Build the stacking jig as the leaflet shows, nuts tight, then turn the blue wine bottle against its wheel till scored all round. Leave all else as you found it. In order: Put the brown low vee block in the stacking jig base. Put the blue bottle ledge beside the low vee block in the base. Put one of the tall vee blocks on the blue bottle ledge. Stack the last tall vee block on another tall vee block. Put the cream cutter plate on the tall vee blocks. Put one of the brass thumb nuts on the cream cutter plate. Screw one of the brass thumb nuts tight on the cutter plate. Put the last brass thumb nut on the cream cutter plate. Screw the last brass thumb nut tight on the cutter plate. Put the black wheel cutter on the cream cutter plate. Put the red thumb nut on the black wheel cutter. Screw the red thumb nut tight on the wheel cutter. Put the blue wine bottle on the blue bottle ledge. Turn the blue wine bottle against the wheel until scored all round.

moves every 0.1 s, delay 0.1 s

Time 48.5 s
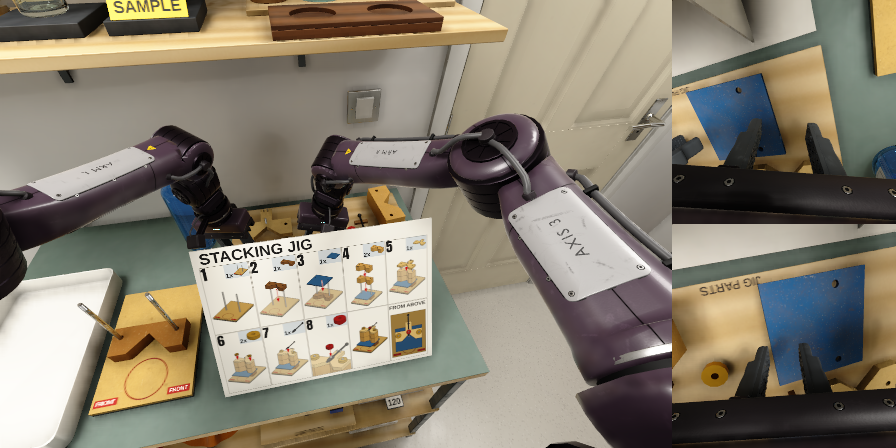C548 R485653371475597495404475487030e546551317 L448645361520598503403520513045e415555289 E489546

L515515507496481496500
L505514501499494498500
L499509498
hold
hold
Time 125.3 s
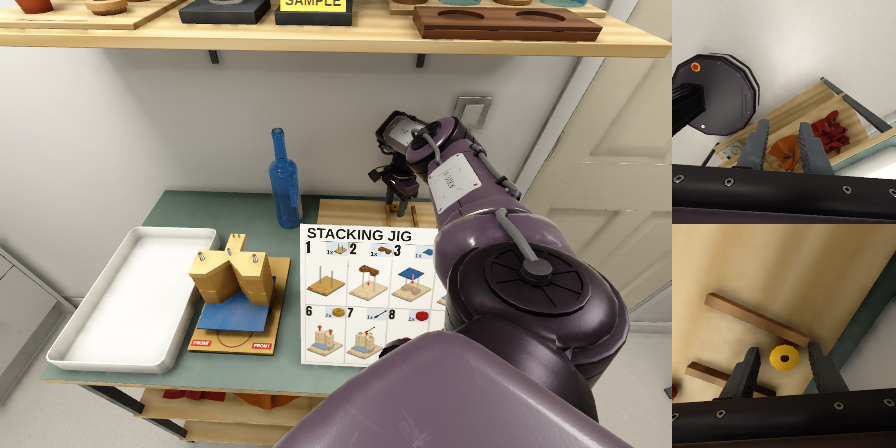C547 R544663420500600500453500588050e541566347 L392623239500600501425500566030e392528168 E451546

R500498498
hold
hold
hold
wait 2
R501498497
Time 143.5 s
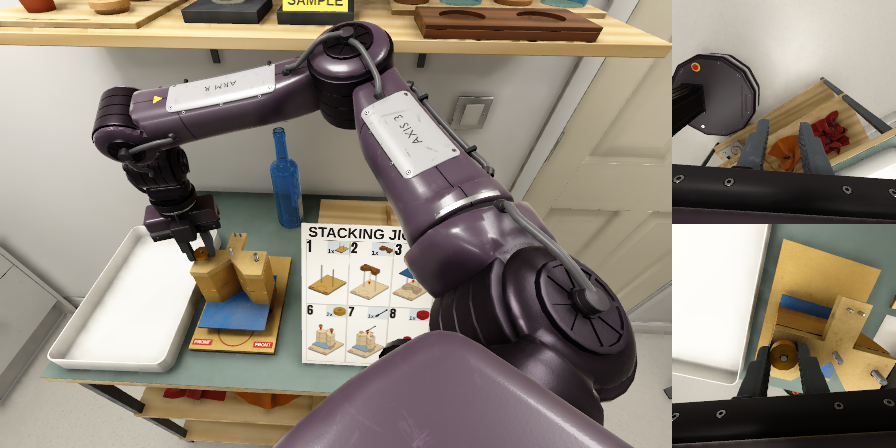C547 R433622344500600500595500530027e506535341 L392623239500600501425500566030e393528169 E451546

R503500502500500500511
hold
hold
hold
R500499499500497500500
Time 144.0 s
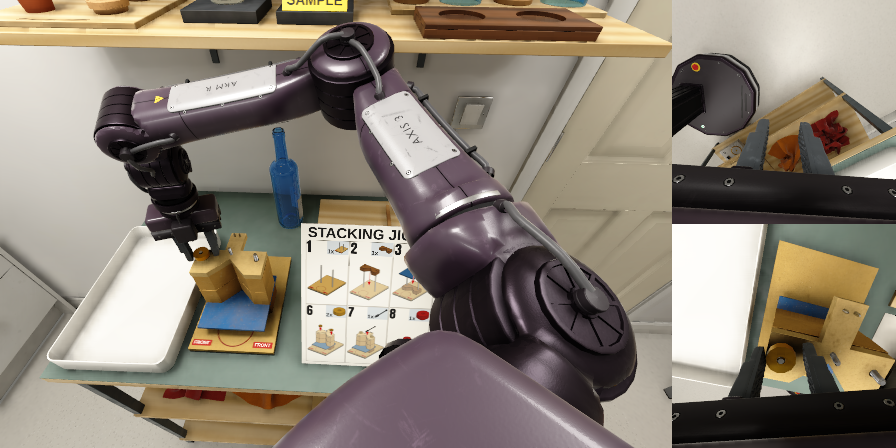C547 R434622344500600500596500529038e506535340 L392623239500600501425500566030e392528169 E451546

R500499498500478500500
R501499498500457500500
R501499499500447500500
R501499500500445501500e495489495
R501499500500445501500
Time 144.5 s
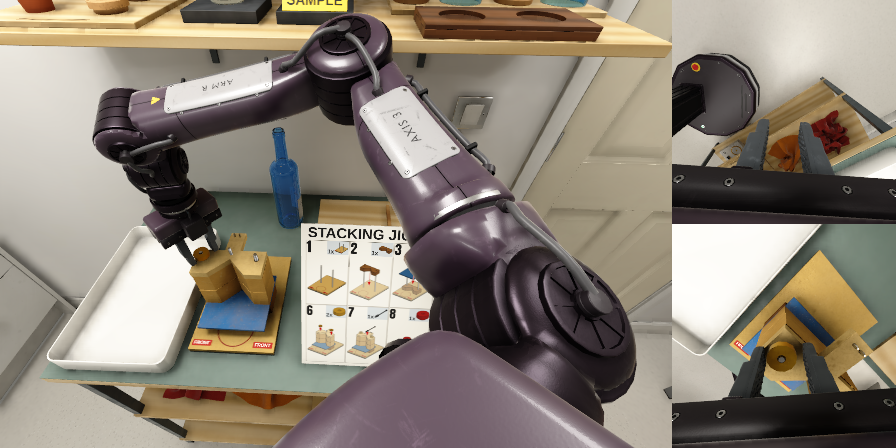C547 R433622344500600500559500580038e505533340 L392623239500600501425500566030e393528169 E451546

R502499499500445500500
R502500499500445500500e494489493
R501499500500445500500
R501499500501445500500e496496496
R501499499500445501500e497502499
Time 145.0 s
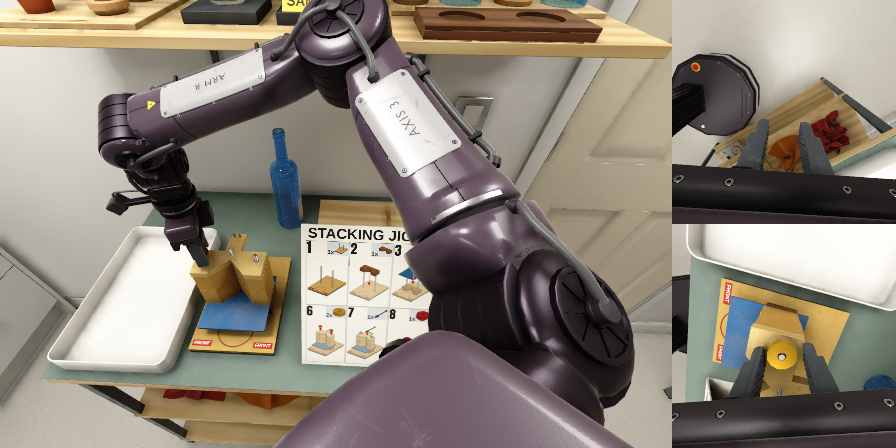C547 R434622344500600500460501592038e504526337 L392624239500600501425500566030e392528169 E451546

R502500499500445500500e497502499
R502499500500446500500e497502500
R501499500500445500500
R501500500500445500500e497500498
R501500499500445500500
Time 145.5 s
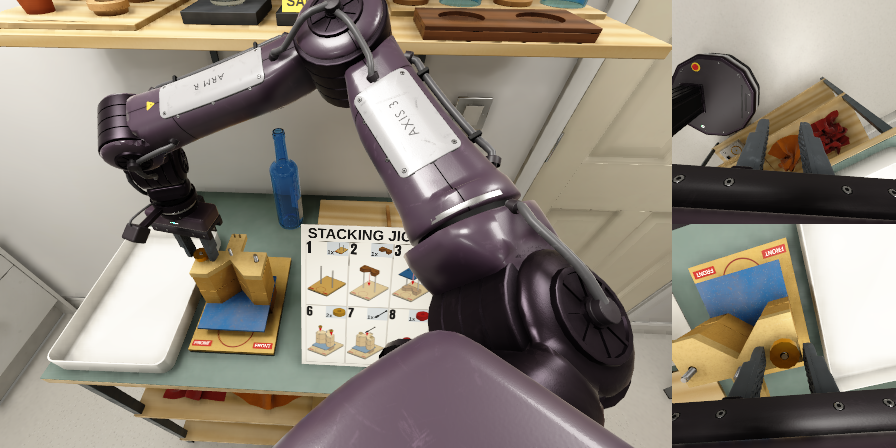C547 R433622344500600500401500511038e504526336 L392624239500600501425500566030e392528169 E451546

R502499499500445500500e498502500
R501498500500445501500e499503501
R502500500500445501500e498502500
R502500500500445500500e497502499
R502499500500445500500
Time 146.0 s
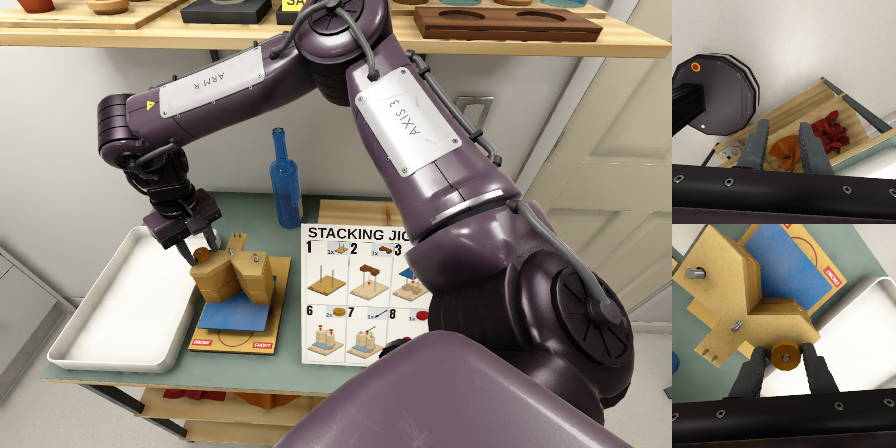C547 R434622344500600500441500420038e504526336 L392623239500600501425500566030e392528169 E451546

R501499500500445500500e497501499
R501499499500445500500e497505501
R501500499500445500500
R502500500500445500500e497502499
R501499500500445500500
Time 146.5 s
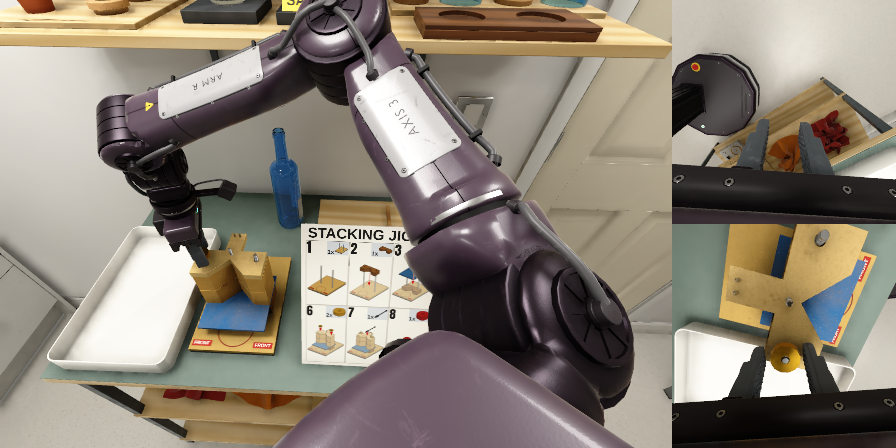C547 R434622344501600500540500409038e504525336 L392623239500600501425500566030e392528169 E451546

R501499500500445500500e498503500
R501498499500445500500
R502500500500447500500
R501499500500455500500
R502499499499464500500
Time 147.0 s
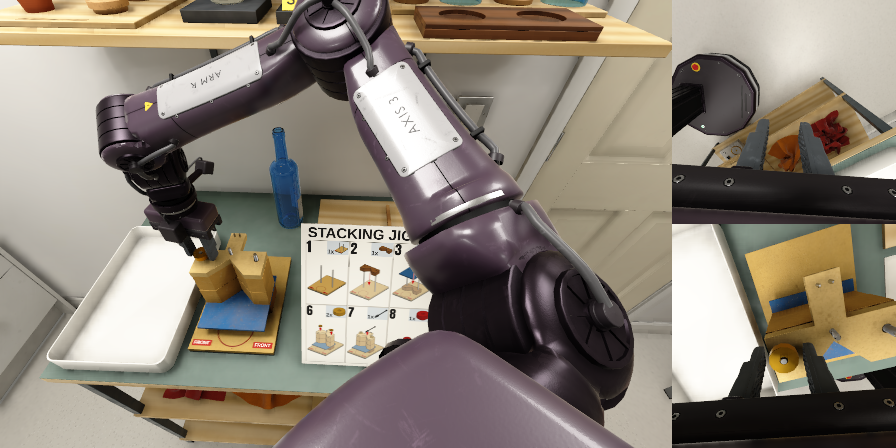C547 R433622344500600501599500486038e503523335 L392623239500600501425500566030e393528169 E451546

R501499499500468500500e493489491
R501500499500474500500e489480483
R502499500500487500500
hold
hold
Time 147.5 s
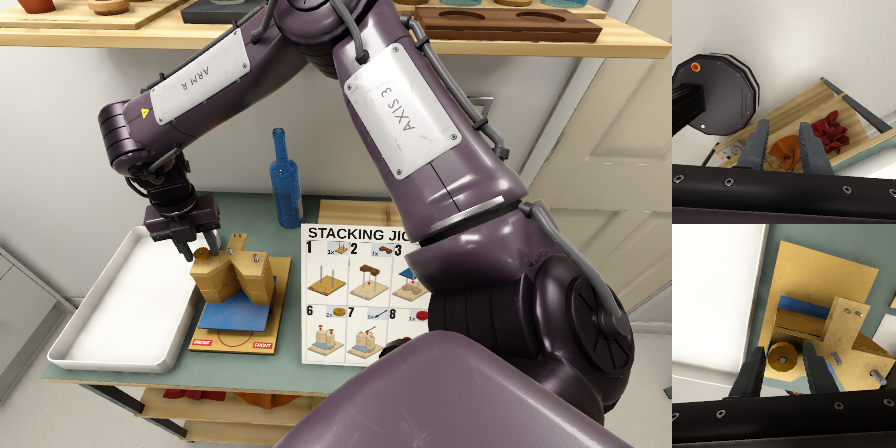C547 R434622344500600500596500530038e501516330 L392623239500600501425500566030e393528169 E451546

hold
R501500500
R501499499500500500480
R501499499
hold
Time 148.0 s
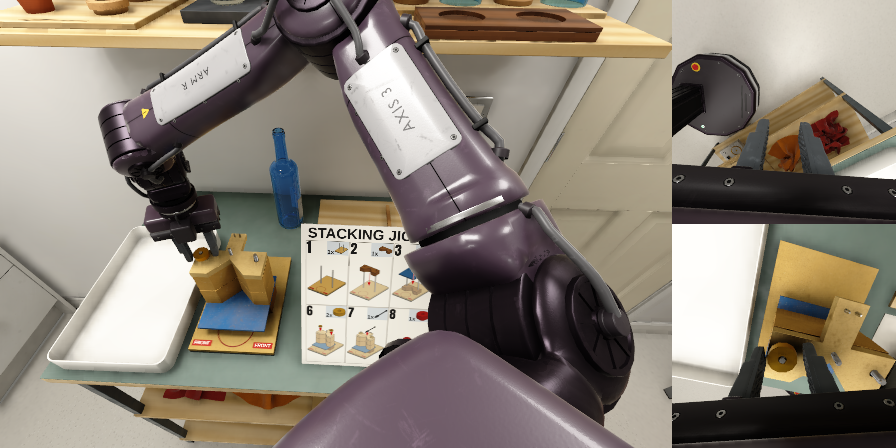C547 R433622344500600500596500529038e501516330 L392623239500600501425500566030e392528169 E451546

hold
hold
hold
R503500500500502500500
R503500500500519500500
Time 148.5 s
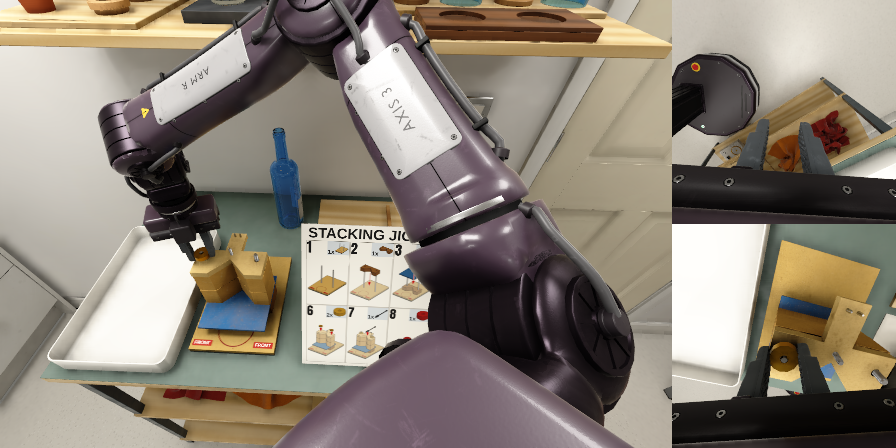C547 R433622344500600500596500529027e501516330 L393623239500600501425500566030e393528169 E451546

R503500500500541500500
R502500500500552500500e504525516
R502500500500555500500
R502500500500555500500
R502500500500555500500
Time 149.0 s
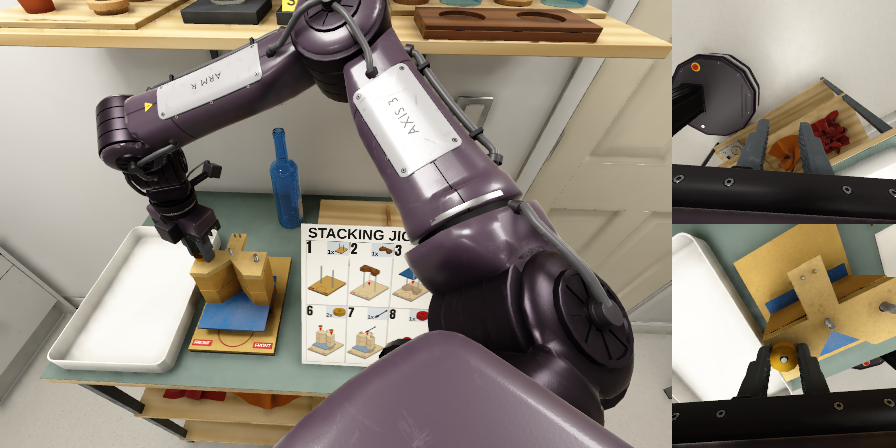C547 R433622343500600500586500449027e503524335 L392623239500600501425500566030e392528169 E451546

R502500501500555500500
R502500501500555500500
R502500501500555500500e498511503
R501500501500555500500
R501500501500555500500e497505500
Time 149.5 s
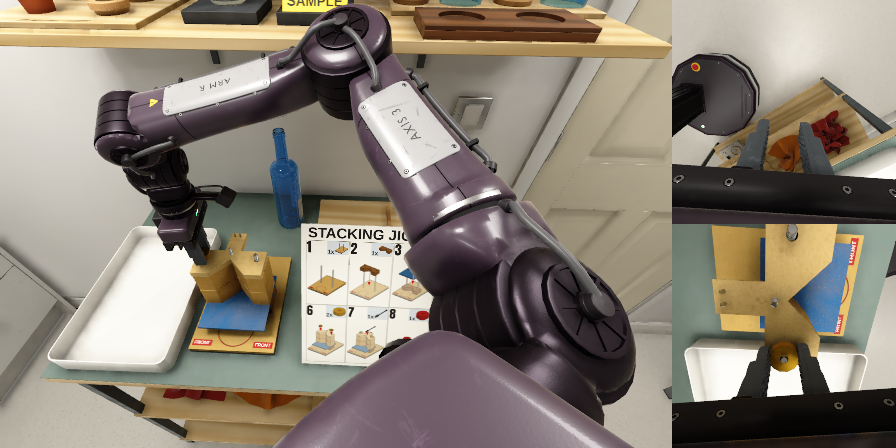C547 R434622344500600500500500400027e505531339 L392623239500600501425500566030e392528169 E451546

R501500502500555500500e497501499
R501500502500555500500e497501499
R502500502501555500500e497499498
R502500502501555500500
R502500503500556500500e497500499
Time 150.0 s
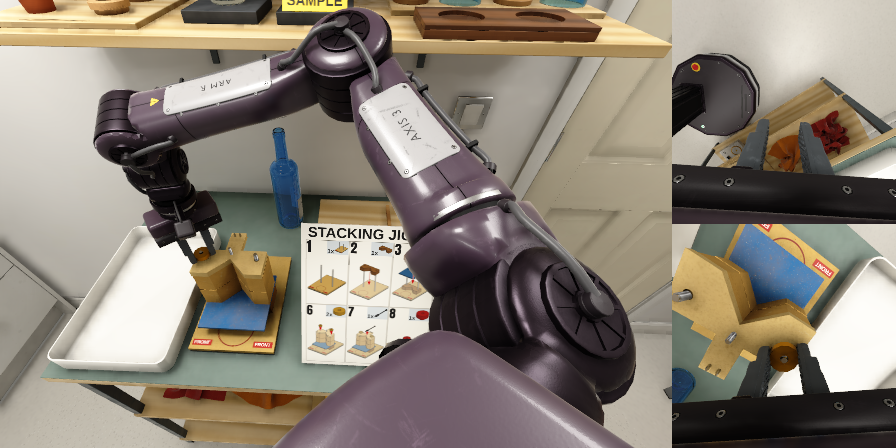C547 R433622343500600499413500450027e505532340 L392623239500600501425500566030e392528169 E451546

R502500503500556500500
R502500503501555500500e496499498
R503500503501555499500
R503500503501555499500e496499498
R503500503500555499500
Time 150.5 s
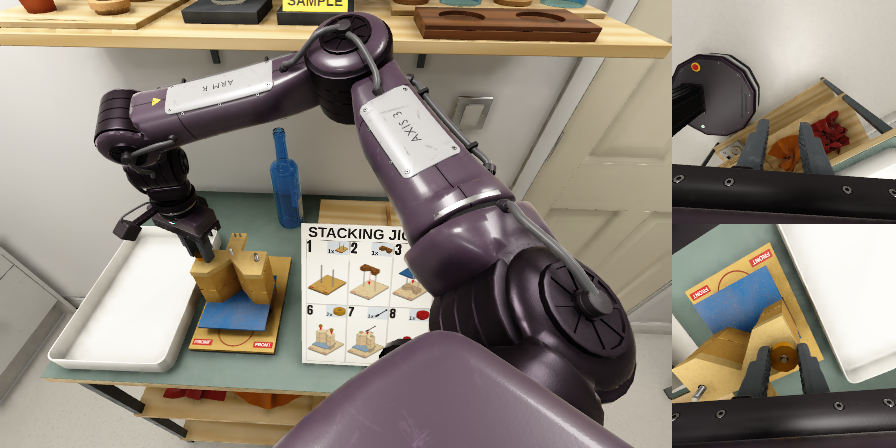C547 R433622343499600499414500550027e506533340 L392623239500600501425500566030e393528169 E451546

R503500502500555499500e496499498
R504500502500555499500e497499498
R504500502500556499500e496500498
R504500502500556499500e497502499
R504500502500555499500e496499498
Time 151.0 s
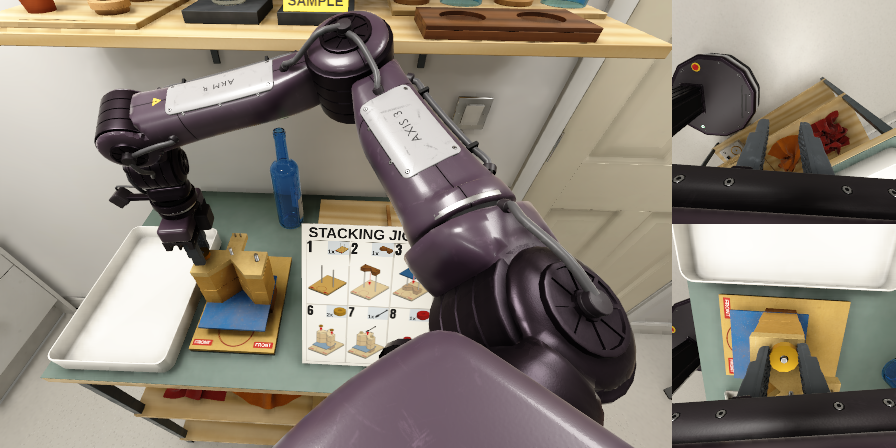C547 R433623344499600500501500600027e506532340 L393624239500600501425500566030e393528169 E451546

R504500501500555499500e496502499
R504500501500555500500e497508501
R504500501500555500500e497505500
R504500501500554500500e497505500
R504500501499536500500e497507501
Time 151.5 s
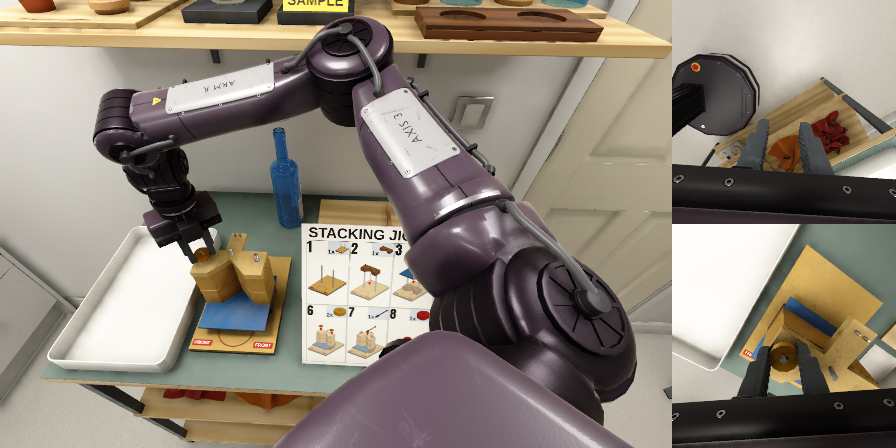C547 R433623344500600501587500550027e506534340 L393623239500600501425500566030e393528169 E451546

R503500501499514500500e497505500
hold
hold
R503500501500500500511
hold
hold
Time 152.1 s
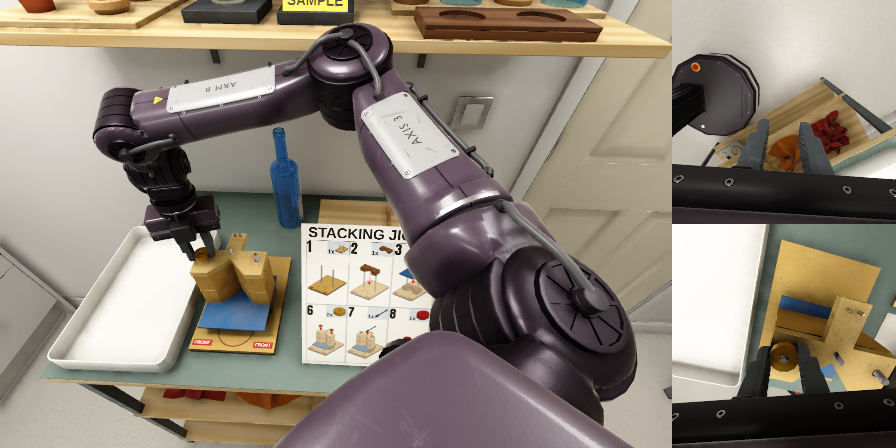C547 R433622344500600500596500528027e506535341 L393623239500600501425500566030e393528169 E451546

R503500500500499500500
R501499499500497500500
R500499499500480500500
R501499499500459500500
R501499499500448500500
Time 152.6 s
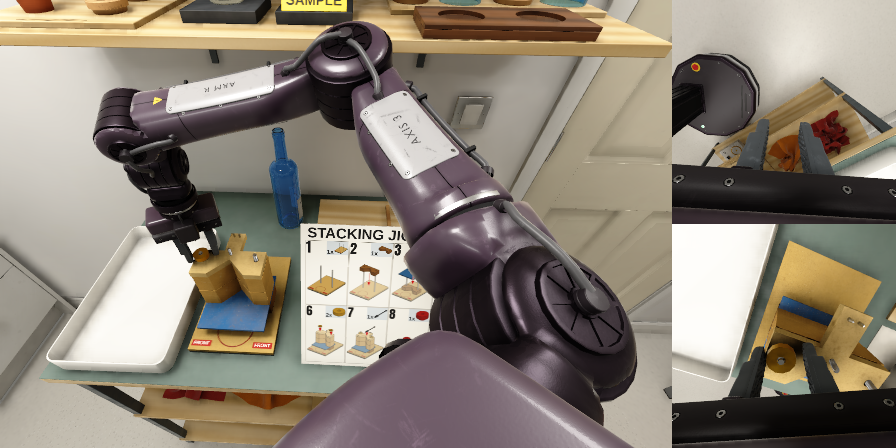C547 R433623344500600500588500548038e505535340 L392623239500600501425500566030e392528169 E451546

R501499499500445500500e495488494
R501499499500445501500
R501499499500445501500
R502500499500445500500
R502499500500445500500e493489493
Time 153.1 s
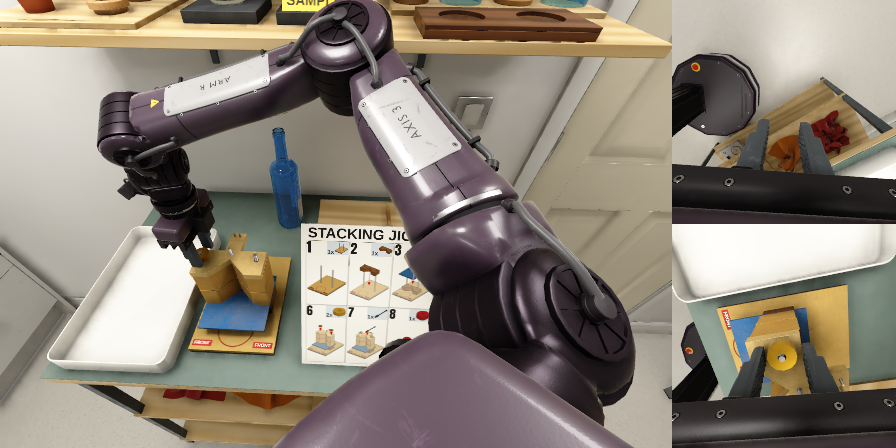C547 R433623344500600500503500600038e505529338 L392623239500600501425500566030e392528169 E451546

R501499500500445500500e495493495
R501499499501445500500e496500498
R502500499500446500500
R502499500500446500500e497502499
R501499500500445501500
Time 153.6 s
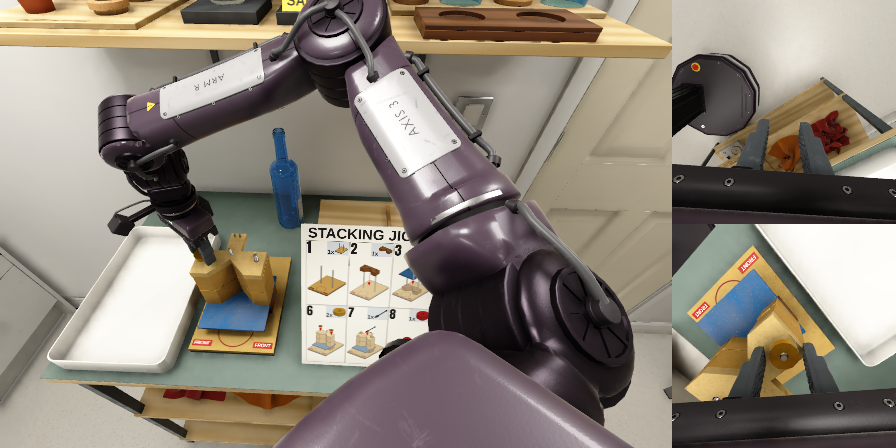C547 R434623344500600500415501552038e504526336 L392623239500600501425500566030e392528169 E451546

R502500500500445500500e497503500
R501499500500445500500
R501500500500445500500e497501499
R501499499500445501500e497501499
R502500499500445500500e498501499
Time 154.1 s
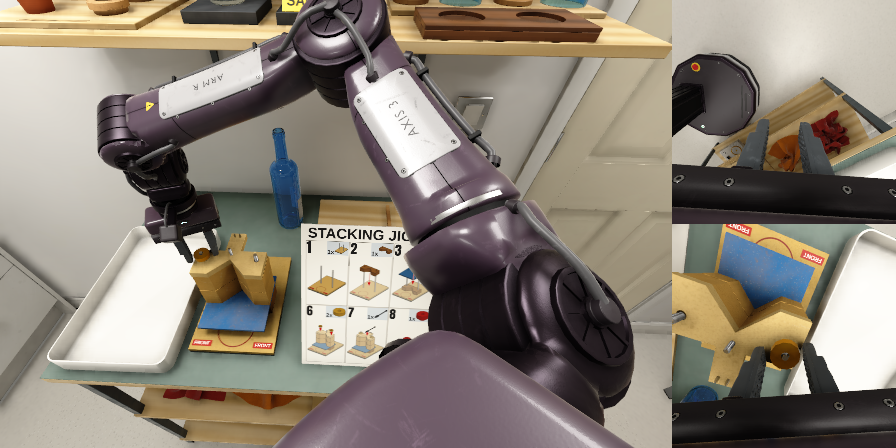C547 R433623344500600500412500452038e504526336 L392623239500600501425500566030e392528169 E451546

R502499500500445500500e497503500
R502499500500445500500
R502500500500445500500e497501499
R501499499500445500500e498506501
R501499500500445501500
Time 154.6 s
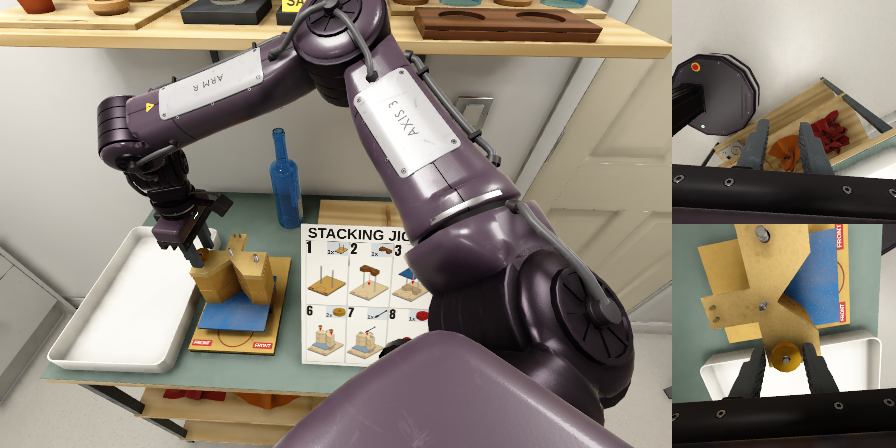C547 R434623344501600500497500400038e504526336 L392624239500600501425500566030e392528169 E451546

R501500500500445500500e497499498
R501499499500445500500e496501499
R501499499500445500500e497503500
R502500500500446500500
R502500500500446500500
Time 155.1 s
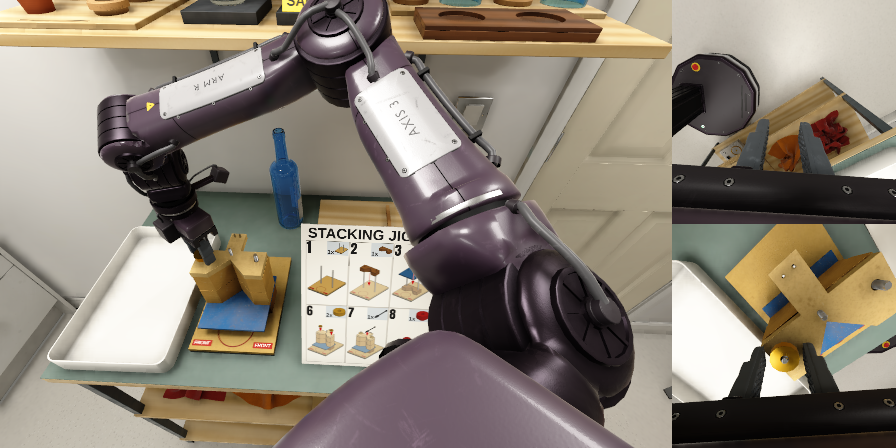C547 R433623344500600500585500448038e504526336 L392624239500600501425500566030e392528169 E451546

R501499500500453500500
R501499499500463500500
R501499499500469500500e494491492
R502499499500474500500e490481484
R502499500500485500500
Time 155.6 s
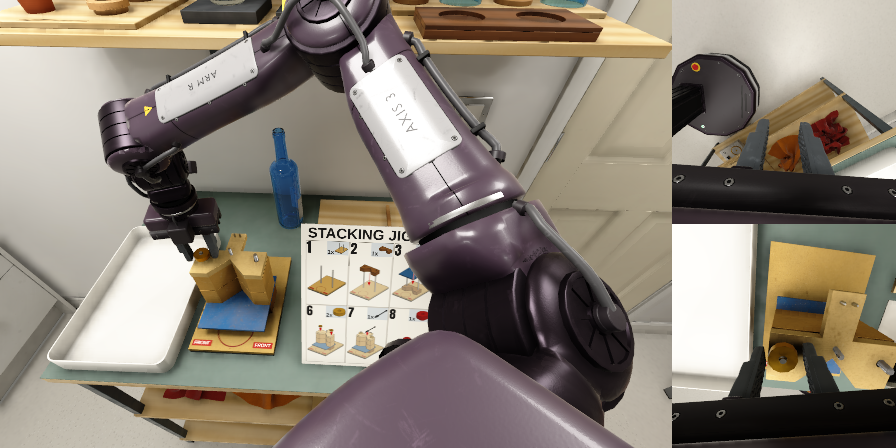C547 R433623344500600500598500521038e503521333 L392623239500600501425500566030e392528169 E451546

hold
hold
hold
hold
R501499500500500500480
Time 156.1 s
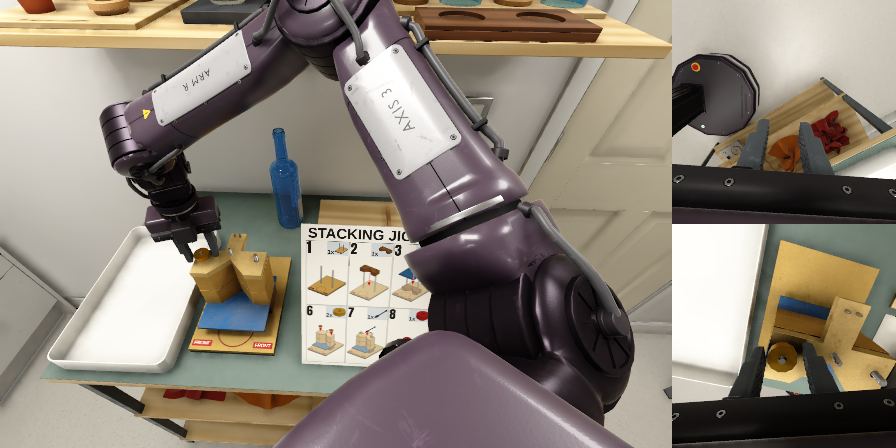C547 R434623344500600500596500529038e501517330 L392624239500600501425500566030e392528169 E451546

hold
hold
hold
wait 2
R503500500500501500500
R503500500500517500500
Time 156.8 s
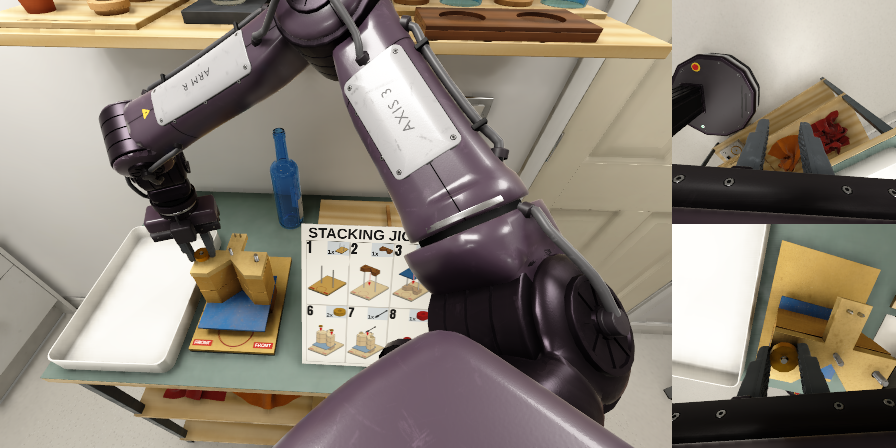C547 R433623344500600500596500530027e501517330 L393624239500600501425500566030e393528169 E451546

R503500500500539500500
R502500500500552500500e504524515
R502500500500555500500
R502500500500555500500
R502500500500555500500
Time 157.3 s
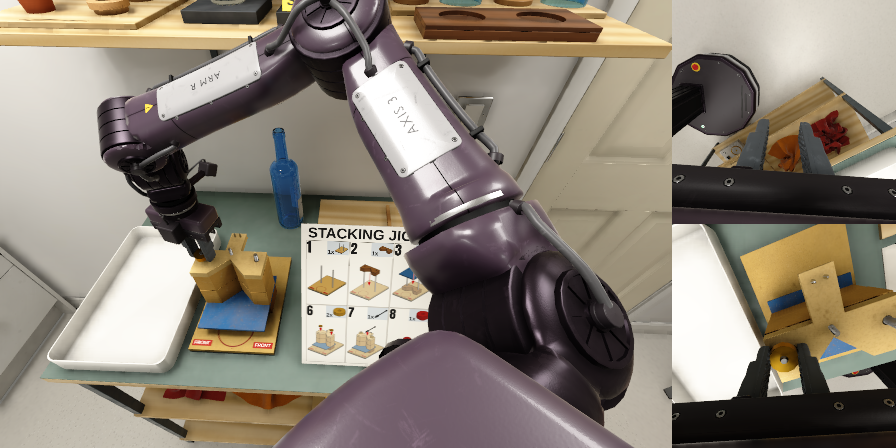C547 R433623344500600500592500461027e503524335 L392623239500600501425500566030e392528169 E451546

R502500500500555500500
R501500500500555500500
R501500501500555500500
R501500501500555500500e498509502
R501500501500555500500e498503500
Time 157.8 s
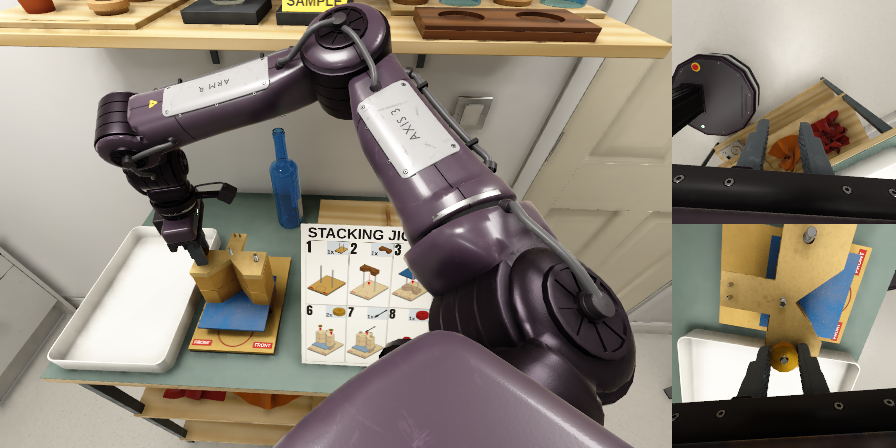C547 R433623344500600500512500401027e505531339 L392623239500600501425500566030e392528169 E451546

R501500502500555500500
R501500502500555500500e497504500
R501500502500555500500e497496497
R501500503501556500500
R502500503501555500500e497500499
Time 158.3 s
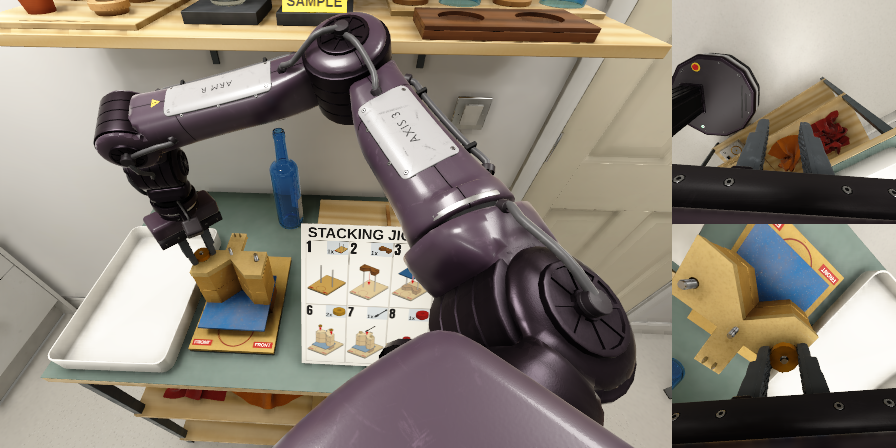C547 R433623343500600499420500440027e505532340 L392623239500600501425500566030e392528169 E451546

R502500503501555500500
R502500503501555500500e497499498
R502500503500555500500
R503500503500556500500e496499498
R503500503500556499500
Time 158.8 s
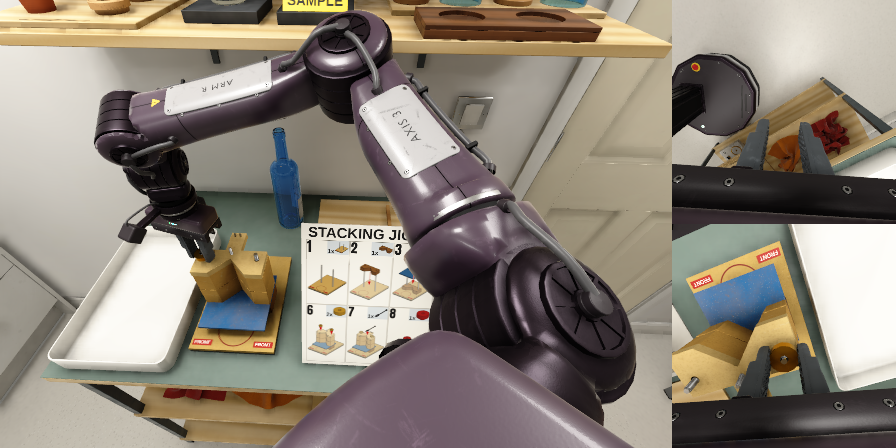C547 R433623343500600499408500539027e505533340 L392623239500600501425500566030e393528169 E451546

R503500503500555499500e496499498
R504500503500555499500
R504500502500555499500e496499498
R504500502500555499500e496499498
R504500502500555499500e496499498
